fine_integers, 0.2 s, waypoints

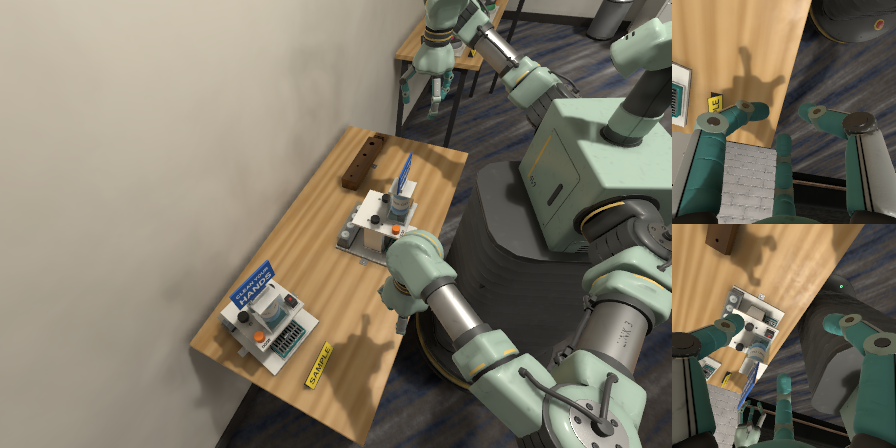R 362 -220 411, 0 0 -100, -93 36 0, 89, tips 0 -53 147, 45 26 147, -46 26 147. L 423 271 200, 0 0 -100, -92 -40 0, 35, tips 0 26 146, 22 -13 146, -22 -13 146. Base. Camera 494 548 884, 11 -60 -79, -99 -9 -7
36212,-21986,41109,17756,-25892,-3,8917,0,-5292,14670,4533,2620,14660,-4551,2614,14653,42330,27085,19956,-26232,17274,-30,3547,0,2579,14633,2236,-1303,14642,-2207,-1284,14633,0,0,0

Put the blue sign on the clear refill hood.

done
